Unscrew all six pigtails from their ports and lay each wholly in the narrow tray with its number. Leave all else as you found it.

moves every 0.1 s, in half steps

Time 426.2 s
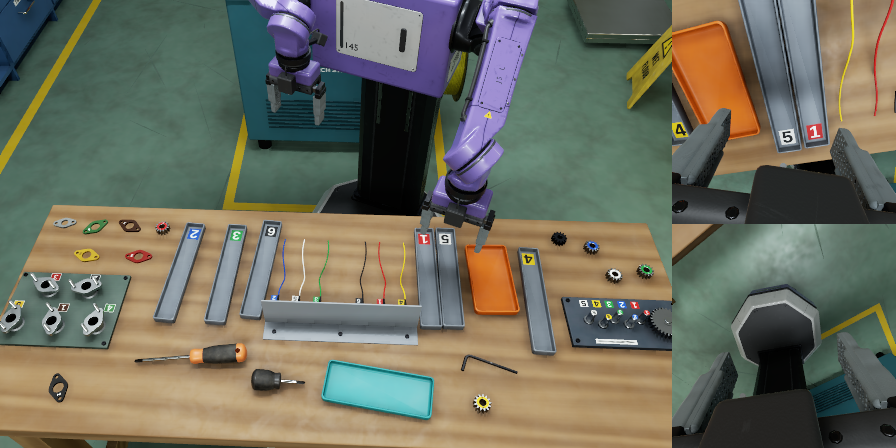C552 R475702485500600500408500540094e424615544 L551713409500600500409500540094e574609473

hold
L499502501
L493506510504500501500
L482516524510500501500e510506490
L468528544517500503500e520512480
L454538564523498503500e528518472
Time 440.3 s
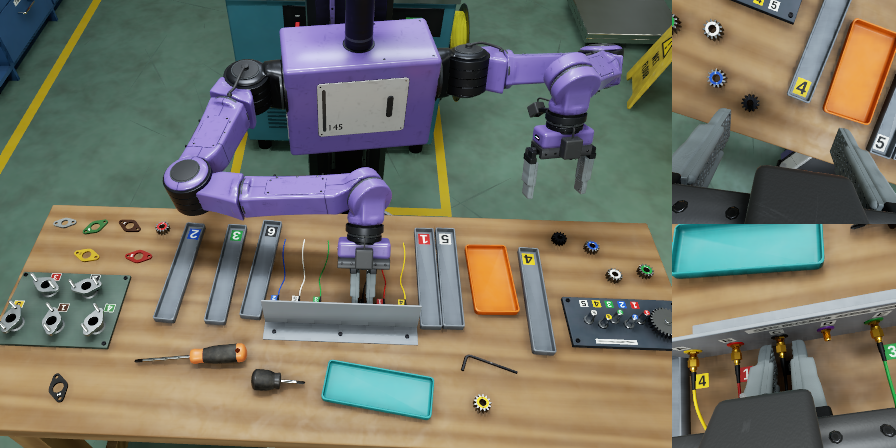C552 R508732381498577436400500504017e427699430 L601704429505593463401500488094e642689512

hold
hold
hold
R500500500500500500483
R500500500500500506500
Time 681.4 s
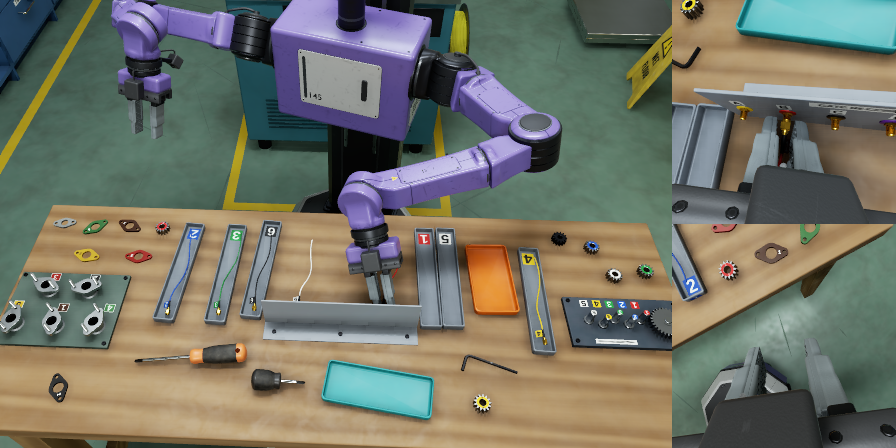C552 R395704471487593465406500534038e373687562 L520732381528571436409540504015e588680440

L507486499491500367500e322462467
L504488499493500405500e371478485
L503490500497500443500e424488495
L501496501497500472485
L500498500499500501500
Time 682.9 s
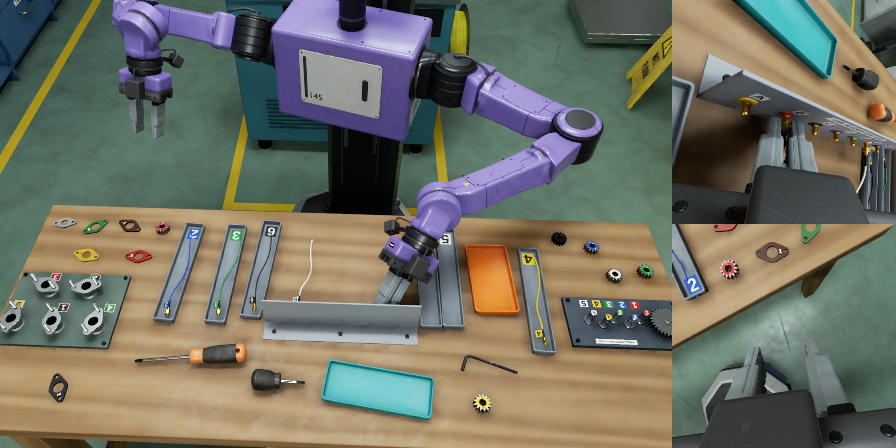C552 R395704472487593465406500534038e373687562 L517731381447557438425434504008e615692458

L497492503505498589500
L500496503504498552500
L500496503503498525510
L501498501501500496507
L504500501498500467500
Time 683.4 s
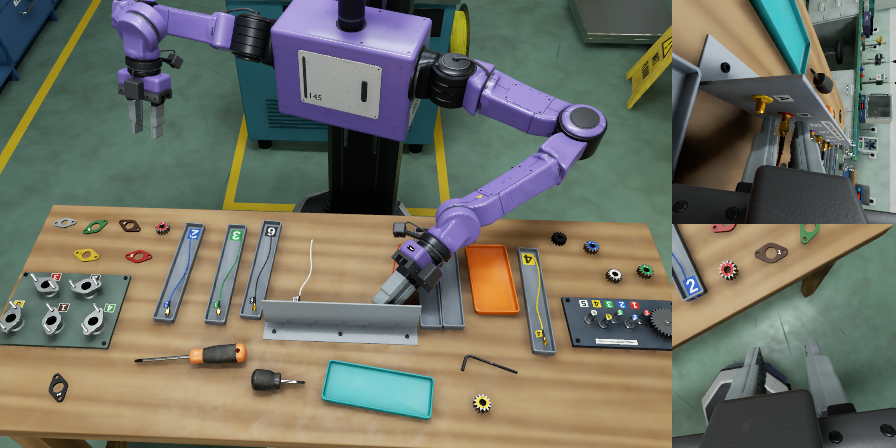C552 R395704472487593465406500534038e373687562 L517730381433541438446416502015e620696465

L504504501497500429500
L506504500497500395500
L507502501497500367500
L510500501497500347500
L511498503494500336500
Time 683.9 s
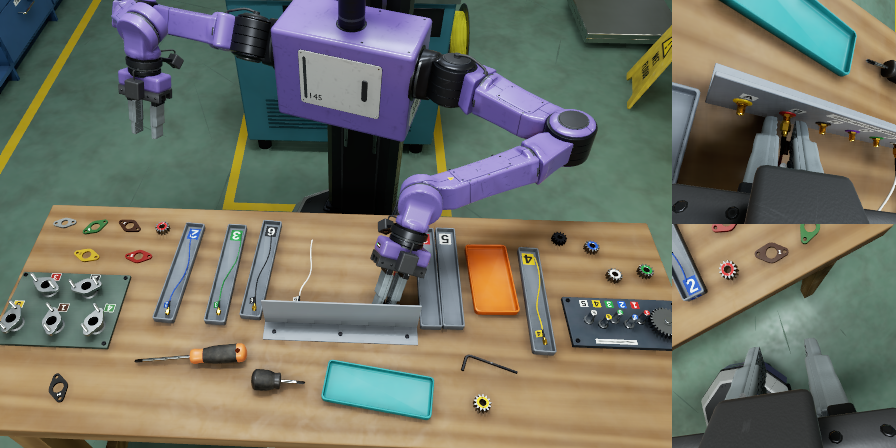C552 R395704471487593465406500534038e373687562 L518732381477574437404473504015e609689453

L513494501492500332500
L513490501492500332500e288418419
L513488499491500336500e281434443
L510486499492500360500e309458465
L504488499492500397500e360474485
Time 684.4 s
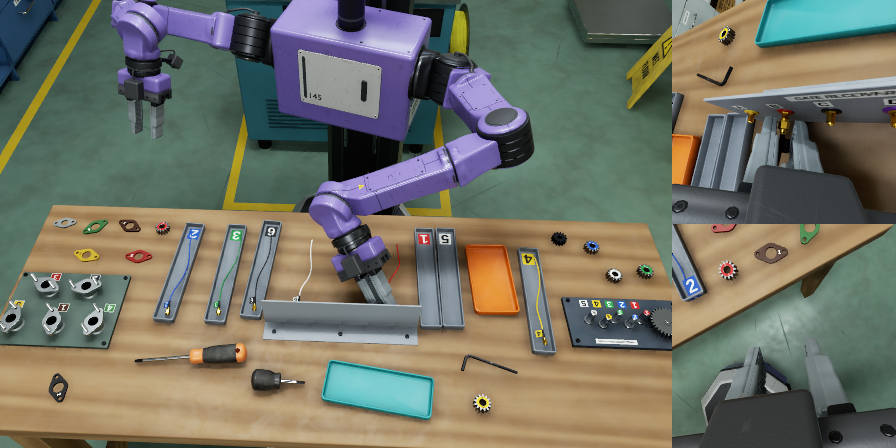C552 R395704471487593465406500534038e373687562 L520732381550556434428569504015e573674437

L503490500494500438500e415490495
hold
hold
L501498499
hold
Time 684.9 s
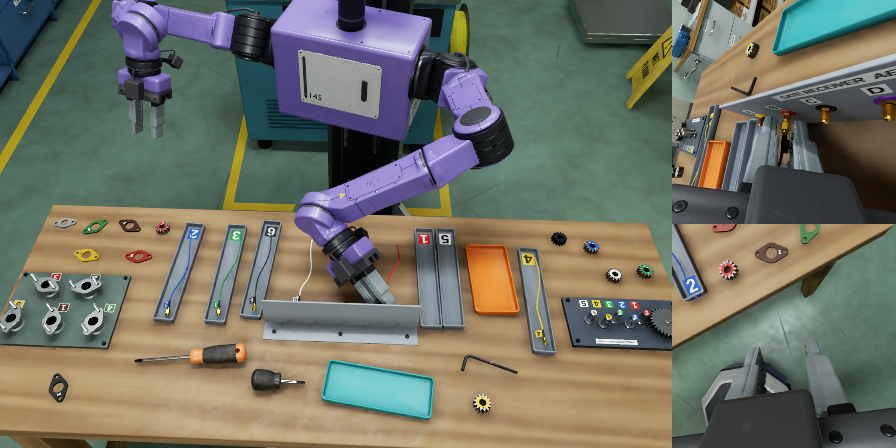C552 R395704471487593465406500534038e373687562 L520731381560544433443582502015e562673437

hold
hold
hold
L497500500500500520485
L496502501502500544500
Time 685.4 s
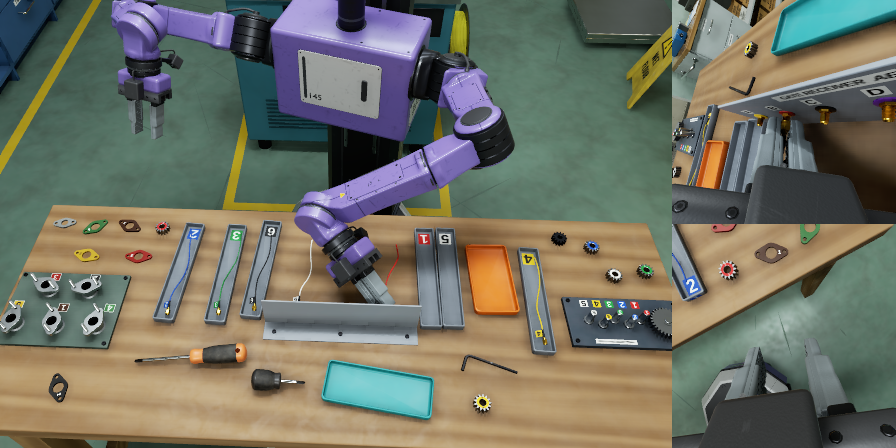C552 R395704471487593465406500534038e373687562 L520731381558546433439580502008e563673436

L494502500503500585500e612516509
L492502500505500620500
L490502501506498647500e698556547
L490500501506498661500e708574574
L490498501508498665500e698586598
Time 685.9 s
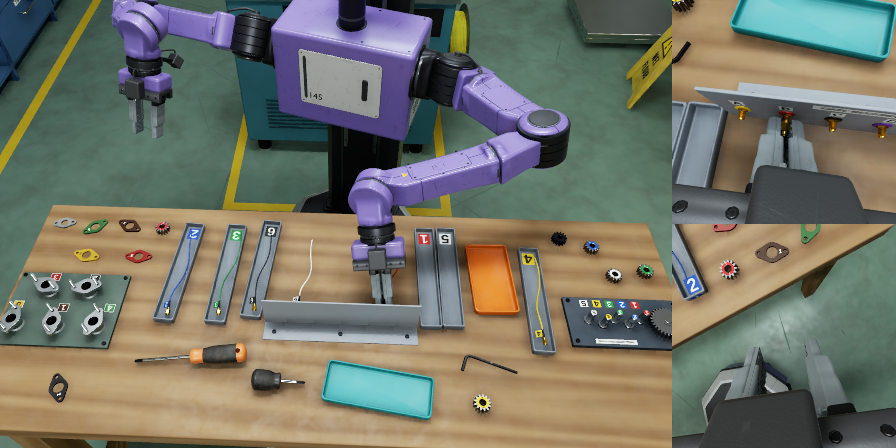C552 R395704472487593465406500534038e373687562 L519732381503577436400507504008e592680442

L490494501508498665500e676588615
L490492501508498660500
L492492500508498648500
L494492503505498615500
L497494503505498578500
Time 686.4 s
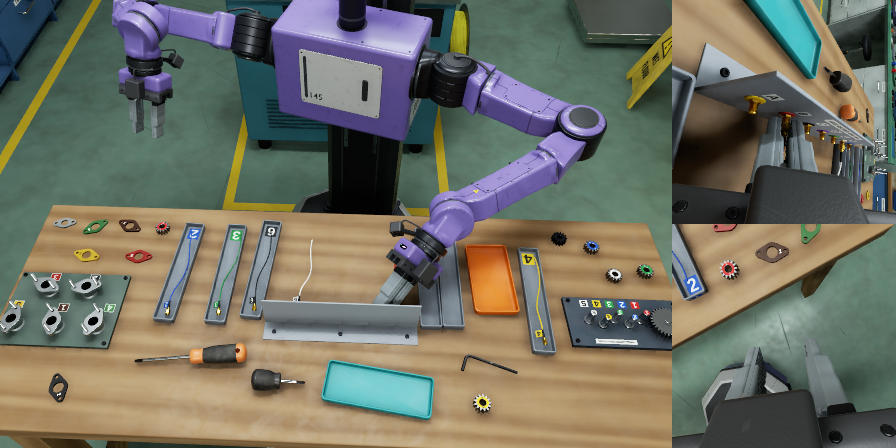C552 R395704472487593465406500534038e373687562 L517731381437547438438421503008e618694462

L500496503503498542500
L500498503503498517510
L501498501500500489507
L504500501498500459500
R500500500 L506502500497500421500
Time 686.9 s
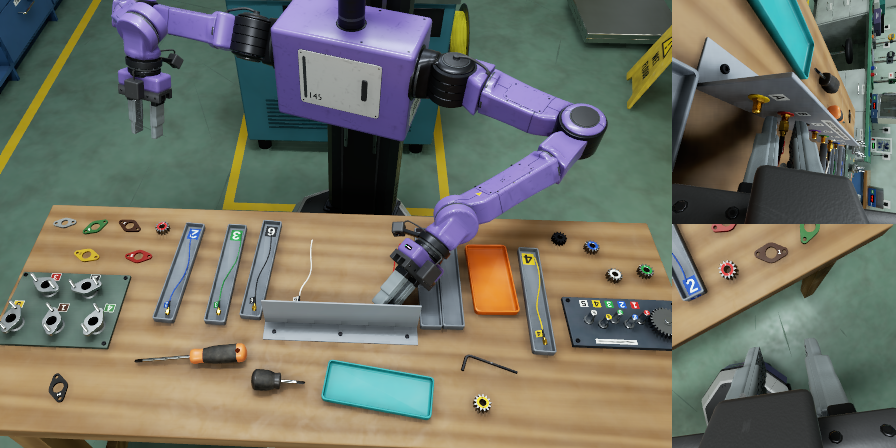C552 R395704472487593465406500534038e373687562 L517730381437546438439421502015e620695464

L507504501497500384500
L508502503495500357500
L511500503495500340500
L513496501494500333500e324416388
L513492499492500329500e296418402
